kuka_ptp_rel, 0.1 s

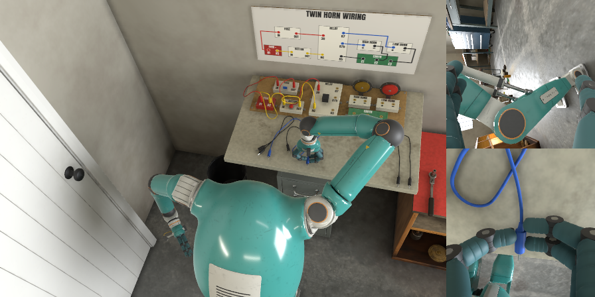R joints 150 67 -116 128 -70 62 -23, 400 -134 874, 0 1 -100, 19 -98 -1, 7, tips 0 -13 129, 12 11 130, -12 11 130. L joints 46 56 -112 53 -20 69 -1, 24 370 455, -68 -63 -38, 24 29 -93, 126, tips 0 75 145, 12 -74 147, -12 -74 147. Torso joints 361. Base. Camera -509 -291 2340, 50 29 -82, 29 -94 -16

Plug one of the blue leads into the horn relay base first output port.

R: PTP_REL {A1 0.05, A2 0.06, A3 0.01, A4 0.08, A5 0.01, A6 0.03, A7 0.03}
R: GRIP(0.0)
